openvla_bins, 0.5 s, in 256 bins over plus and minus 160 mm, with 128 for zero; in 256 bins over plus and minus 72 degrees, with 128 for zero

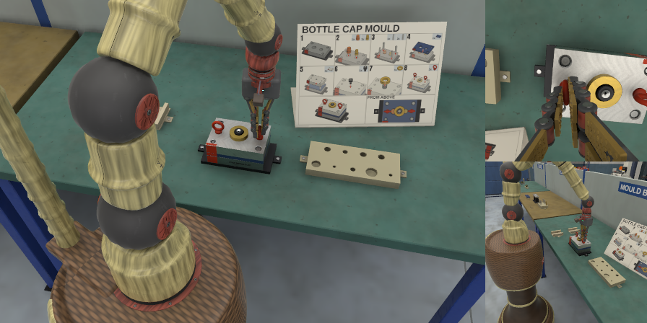R 46 -90 1188, 0 66 75, -100 -5 5, 6. Base. Camera 1807, -2 -67 -75

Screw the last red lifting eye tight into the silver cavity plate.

128 128 128 130 199 207 0 128 128 128
